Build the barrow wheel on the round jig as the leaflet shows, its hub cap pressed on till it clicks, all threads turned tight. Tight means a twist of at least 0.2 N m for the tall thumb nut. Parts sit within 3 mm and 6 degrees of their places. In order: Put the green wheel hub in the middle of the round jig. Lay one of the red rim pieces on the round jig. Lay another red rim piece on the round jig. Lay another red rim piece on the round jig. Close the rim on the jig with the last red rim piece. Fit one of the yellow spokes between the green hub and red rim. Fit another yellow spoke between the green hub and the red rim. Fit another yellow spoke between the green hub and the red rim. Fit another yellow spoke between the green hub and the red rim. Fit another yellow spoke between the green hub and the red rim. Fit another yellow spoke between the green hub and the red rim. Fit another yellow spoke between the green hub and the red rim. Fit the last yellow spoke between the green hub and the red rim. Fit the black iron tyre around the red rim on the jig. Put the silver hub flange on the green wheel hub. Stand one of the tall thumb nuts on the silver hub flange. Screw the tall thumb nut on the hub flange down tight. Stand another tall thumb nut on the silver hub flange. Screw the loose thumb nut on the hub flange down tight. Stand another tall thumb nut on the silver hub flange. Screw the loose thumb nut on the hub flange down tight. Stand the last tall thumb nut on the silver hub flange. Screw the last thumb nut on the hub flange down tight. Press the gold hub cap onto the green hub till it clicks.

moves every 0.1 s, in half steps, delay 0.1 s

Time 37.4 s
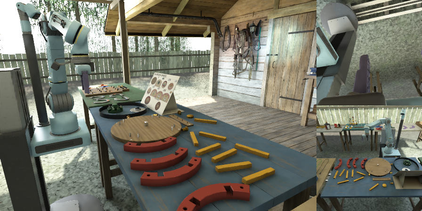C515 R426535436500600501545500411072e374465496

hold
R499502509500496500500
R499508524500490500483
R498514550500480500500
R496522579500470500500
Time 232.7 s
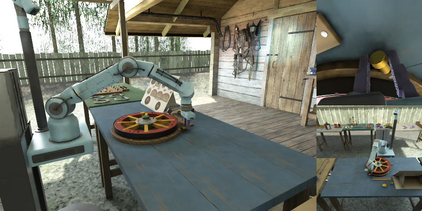C515 R535599502500600500525500403026e461514493

R489444466500480500500
R481476441500468500500
R474508418501458502500
R471528404500448500500
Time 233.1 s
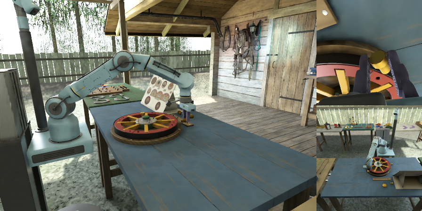C515 R533590495500600500538500408026e457508489

R469538398500446500500
R468538401500446500500
R474538416500454500500
R478538433500464500500
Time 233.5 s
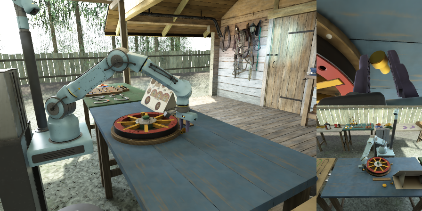C515 R526597474500600501571501430026e455507473

R487532462500478500500
R493522483500490500500
R499510496
hold
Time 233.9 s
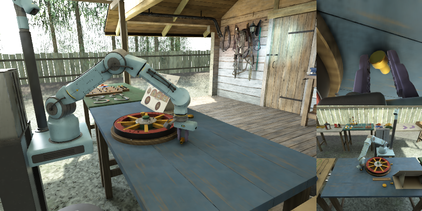C515 R523604464499600501583501444026e454509466

hold
R500502500500500500511
hold
hold
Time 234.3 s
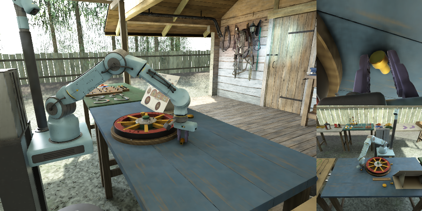C515 R523604464499600501583501444028e455509466

hold
R499500503
R497500503
R495498504
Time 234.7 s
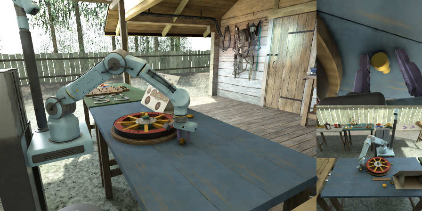C515 R523605464499600501583501444037e454509466

hold
hold
hold
R500486500498498501500
R500470500493496503500
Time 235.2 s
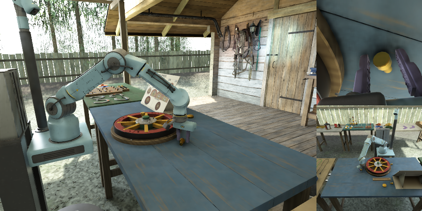C515 R523604464499600501583501444037e454508466

R499456503477492513500
R498452505462486523500
R501456508444480532500
R500464506430476536500
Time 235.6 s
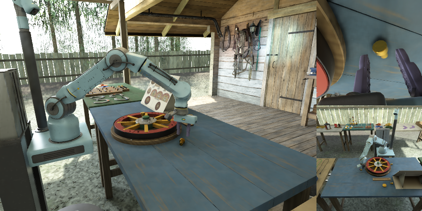C515 R522594465488597479588500452037e457508481

R502476510433478532500
R503484507443482524500
R503498503461488515500
R501510502481494507500
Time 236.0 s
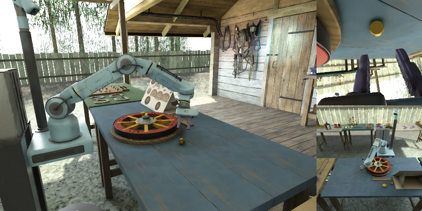C515 R523590466477574437594500465037e462517499

hold
hold
R500502500
R500502500
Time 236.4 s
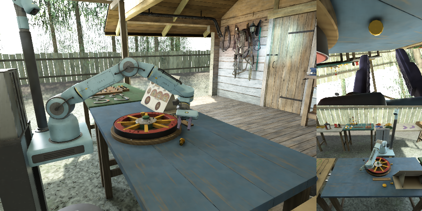C515 R523591466476570433594500467037e462518500

hold
hold
R499508496
R497518493e505506490
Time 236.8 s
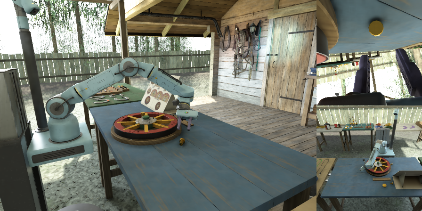C515 R523592466477570433594500467037e462518500

R498532488499500503500e508516486
R496540484
R498540484
R497534486
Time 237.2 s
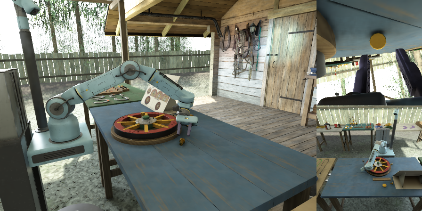C515 R522600463476570433594501467037e464522498

R498526490
R500518494500500500463
hold
hold
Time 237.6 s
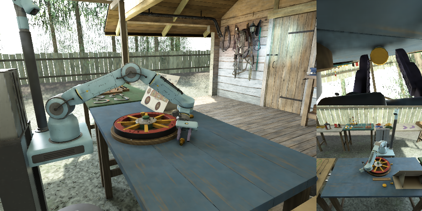C515 R522604461476570433594501467035e465524497

hold
hold
hold
R500498500
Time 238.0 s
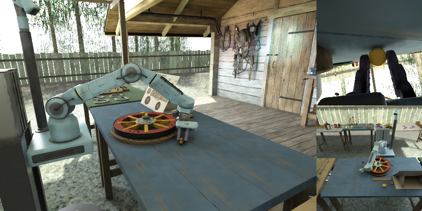C515 R522604461476570433594501467024e465524497

R500484500
R500464500
R499434503502500499500
R493412509507502497500
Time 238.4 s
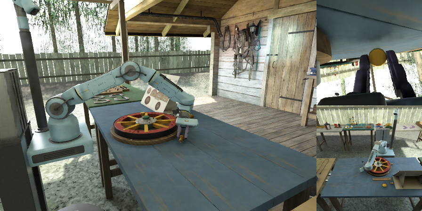C515 R522599461476570433594501467024e464522497

R480418531521504492500
R463442555535508486500
R449462578551512478500
R437474593565514473500
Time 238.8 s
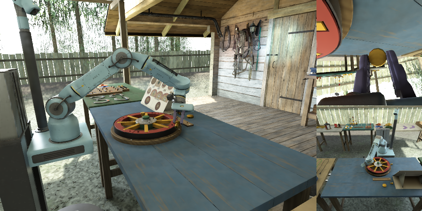C515 R514582473481587455593500462024e451500492

R434478601568514469500
R435478604567514468500
R437476604567514468500
R443476597562514467500
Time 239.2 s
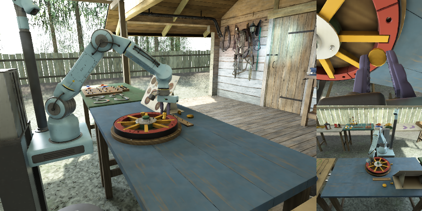C515 R500577495501600503588500453024e432482482

R447480589559512469500
R451484579550512470500
R462498562542510475500
R474520542528506483500
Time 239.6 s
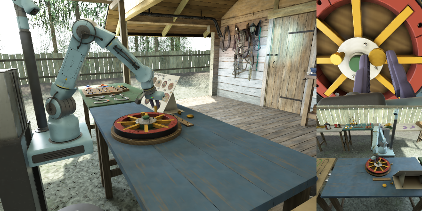C515 R489574512524589538584500446024e419475472

R485534523517504489500
R495530508
R498520501
hold
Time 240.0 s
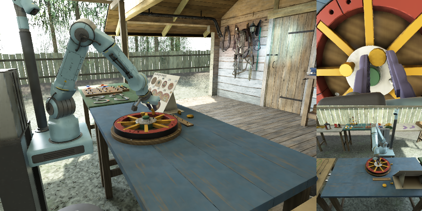C515 R487580515529585544583501445024e422478465

hold
R500500500
hold
R500502500
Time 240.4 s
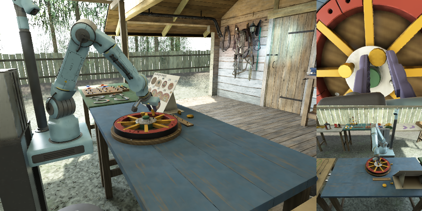C515 R487580515529585544583501445024e422479466

R501504497501502502500
R501506497501502504500
R499508498501502504500
R499510498501502504500
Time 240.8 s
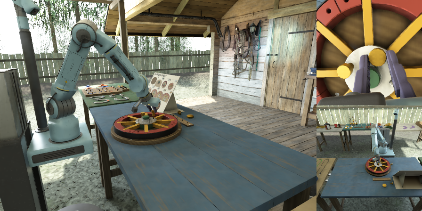C515 R488581515528585544583502444024e423479465

R499510498
R500510500
R500512500
R500510500
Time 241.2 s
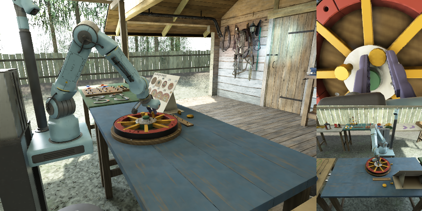C515 R488584515527585545582504443024e425481464

R500508500
R500508500
R500500500
hold
hold
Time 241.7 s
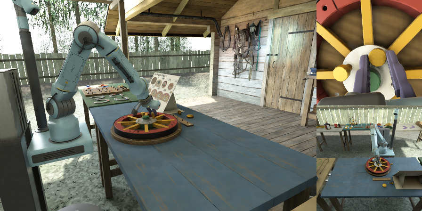C515 R487585514527585545582504443024e425481464

hold
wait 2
R500500500500500500510
hold
hold
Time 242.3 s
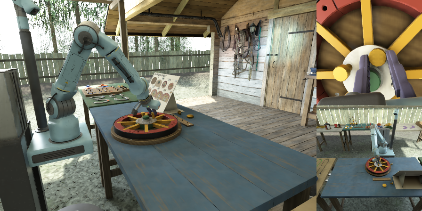C515 R487585515527585545582503443032e425481464

hold
hold
R498502501495500504500
R495502504486500508500
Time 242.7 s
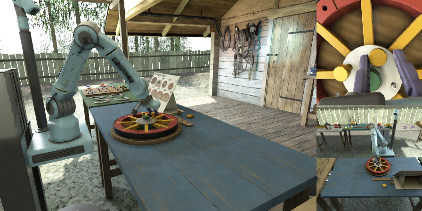C515 R487585514526586543582504443034e425480466

R496502506479500512500
R497500503472500517500e501486581
R499500498469500520500
R501502497462498523500e511502573
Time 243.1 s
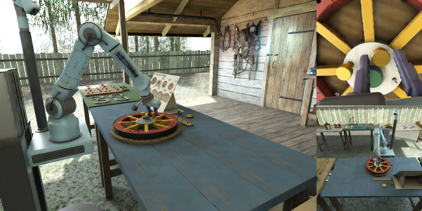C515 R487585515517594529582503443034e425478478

R501500497458498525500
R501498497465500520500
R499498498477500513500
R499502498488500507500
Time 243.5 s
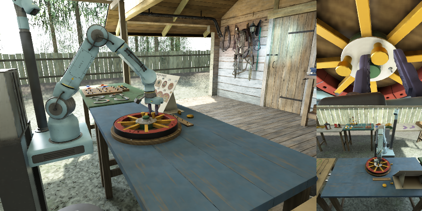C515 R487585514501600502582500443034e428479494

hold
hold
hold
R514502509
R528502517
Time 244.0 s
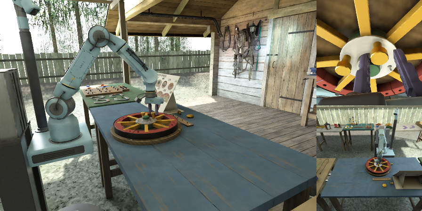C515 R487585515500600500582500443034e430480496

R536502510
R537502490500500500500
R531502475
R523502470
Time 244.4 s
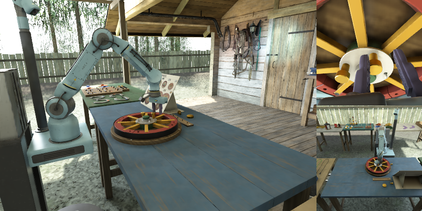C515 R493585517499600500582501443034e433483496

R507500467
R491500465
R479500467
R473500476
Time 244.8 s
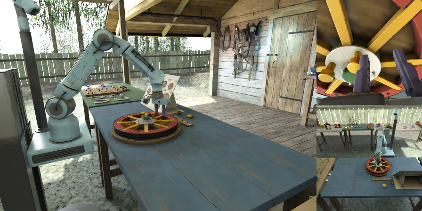C515 R495586510500600500582500443034e434483493

R469502491
R466500507
R467500521
R475500529
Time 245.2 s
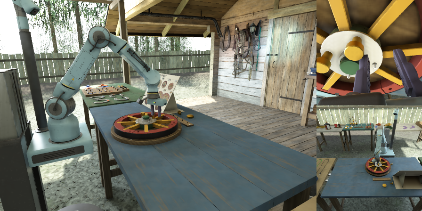C515 R489586507500600500582500443034e429480492

R493500537
R511502541
R527502537
R528500523
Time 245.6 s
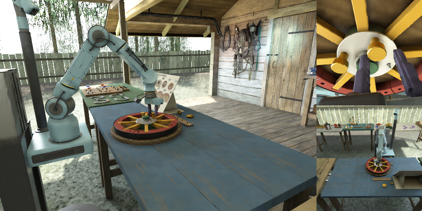C515 R487586515499600499582501443034e430481496

R533500509
R538500492
R532500477
R523500470
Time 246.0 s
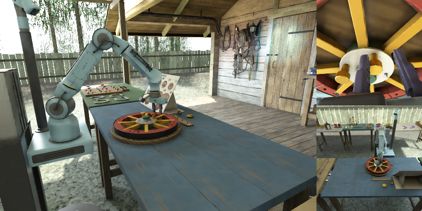C515 R494586516499600500582501443034e434484496

R509500467
R493500464
R478500466
R473500476
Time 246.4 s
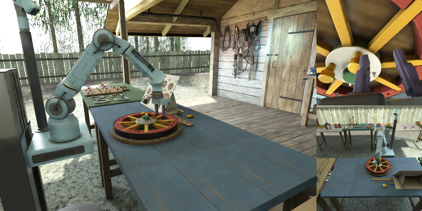C515 R495586509500600500582500443034e433483492

R469500491
R466500507
R470500522
R477500530
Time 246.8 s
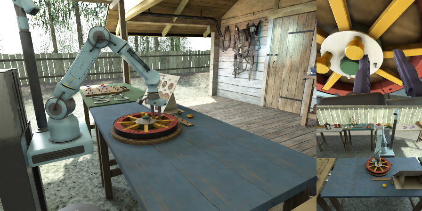C515 R489586507500600500582500443034e429480492

R492500535
R510500541
R528500539
R531500524
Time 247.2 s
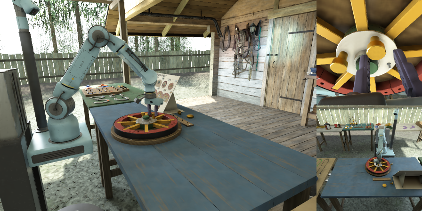C515 R486586513499600499582501443034e429480495

R533500509
R538500494
R534500478
R523500470
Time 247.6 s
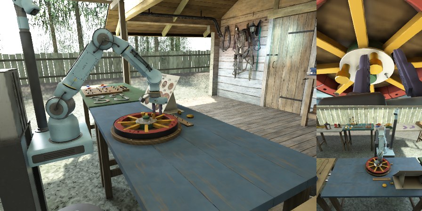C515 R494586516499600500582501443034e434484496

R507500467
R491500465
R479500467
R473500476
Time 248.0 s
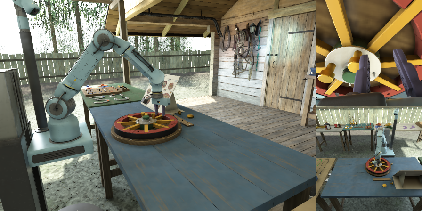C515 R495586510500600500582500443034e434483493

R468500489
R463500504
R465500520
R475500529
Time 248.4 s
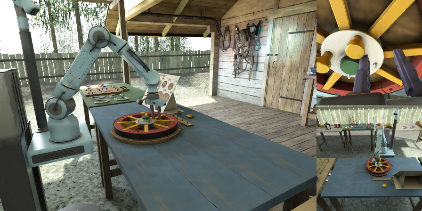C515 R488586507500600500582500443034e429480492

R492500535
R508500538
R510500526
hold
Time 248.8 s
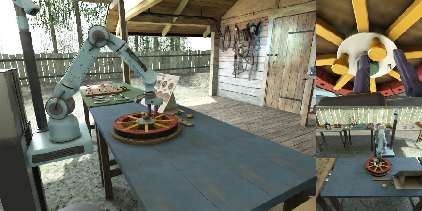C515 R487586515499600500582500443034e429480496

R500500500
hold
hold
hold
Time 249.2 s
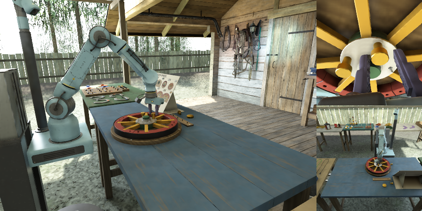C515 R487586515499600500582500443034e429480496

R500500500500500500466
hold
hold
hold
hold
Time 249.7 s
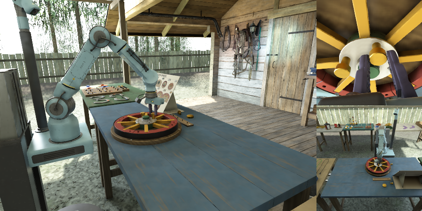C515 R487586515500600500582500443025e429480495

hold
R499500503500512500500
R500500504500534500500
R502500506500560500500
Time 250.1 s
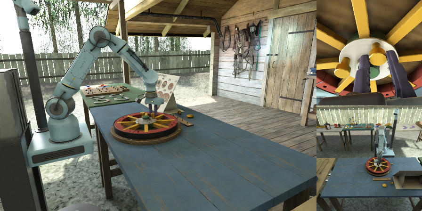C515 R487586515500600500580500440025e429480496

R505500507500580500500
R505502507500576500500
R504502505500554500500
R501502504500540500500
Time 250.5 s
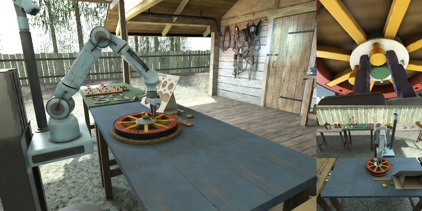C515 R489586515500600500542500409025e429481501

R500500500500496500500
hold
hold
hold
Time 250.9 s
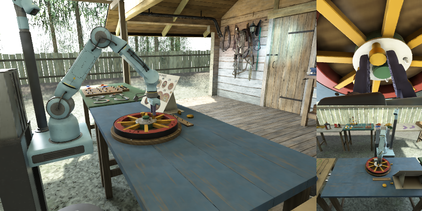C515 R489586516499600500535500406025e429481501

hold
R503500501500516500500
R503500501500534500500
R505500502500552500500
R507502502500564500500
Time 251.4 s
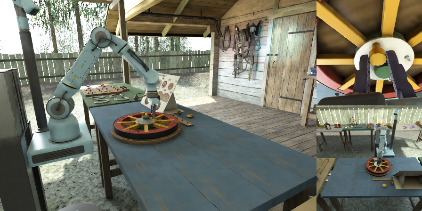C515 R489586516499600500525500403025e429481502

R509502501500568500500
R508502499500568500500
R508502499500570500500
R506502498500568500500
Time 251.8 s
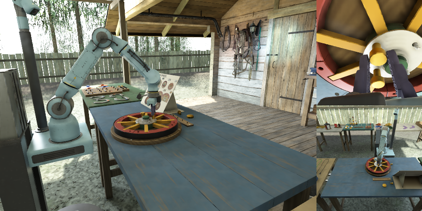C515 R491586516499600500471499404025e430482508

R506502498500558500500
R504502499500544500500
R502502499502526499500
hold
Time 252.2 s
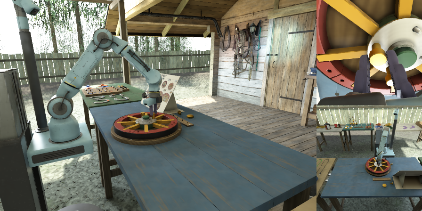C515 R492586515499600500439499421025e430483511

R501502502500504500500
hold
hold
R500500500500500500500
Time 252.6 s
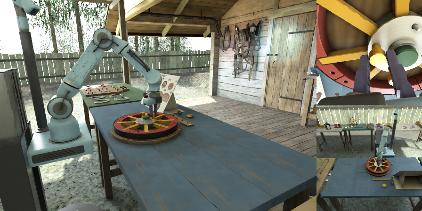C515 R492586515499600500436500423024e430483511

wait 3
R500500500500500500510
hold
hold
R500500500
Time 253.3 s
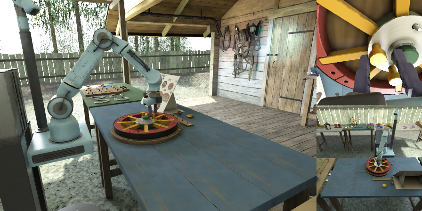C515 R492586515499600500436500423034e430483511

hold
R501488504
R505474509500500500504
R513460516499490496500
R518456525497474493500
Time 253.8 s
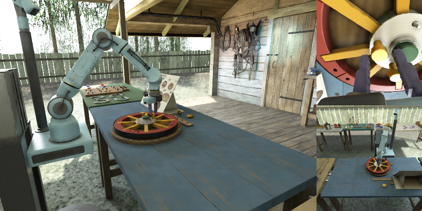C515 R493582516500600500437500423038e428482511

R531470542496452489500
R543494556496434484500
R553510570497422482500
R551512570500420478500
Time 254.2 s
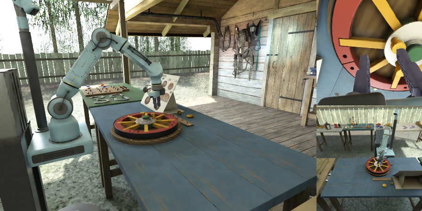C515 R499577525508600499466502406038e428482512

R552514574505418479500
R553514576509416479500
R551514575512418480500
R551514575514418482500
